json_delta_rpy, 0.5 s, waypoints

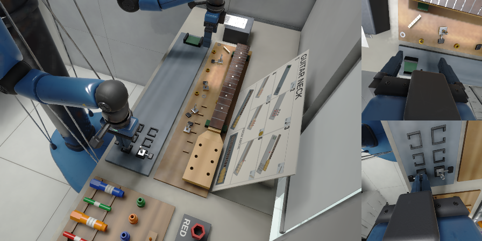R 361 -214 61, -2 2 -100, 100 -1 -2, 6. L 473 345 88, 0 0 -100, 0 -100 0, 94. Base. Camera 631 -537 742, -16 55 -82, 94 33 3

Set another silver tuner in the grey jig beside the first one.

{"right": {"position": {"x": 0.5, "y": -2.0, "z": -9.7}, "rotation": {"roll": 2.2, "pitch": 2.4, "yaw": 0.2}, "grip": 0.00}, "left": {"position": {"x": 0.2, "y": -0.1, "z": -0.1}}}
